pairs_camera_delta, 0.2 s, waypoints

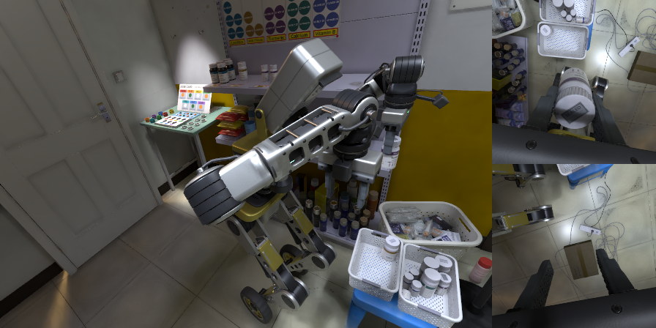R 225 75 525, 15 83 53, 75 25 -61, 57. L 416 -53 667, 15 83 53, -64 49 -59, 43. Base. Camera 1448, -15 -83 -53

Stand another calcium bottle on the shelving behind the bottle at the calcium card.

R: position x=-1 y=+0 z=-1 rotation rx=+0.1 ry=+0.4 rz=+0.2 | L: position x=+0 y=+0 z=+0 rotation rx=-0.4 ry=-0.3 rz=-0.2 grip=-10 | base forward=+0 left=+0 turn_left=+14.7
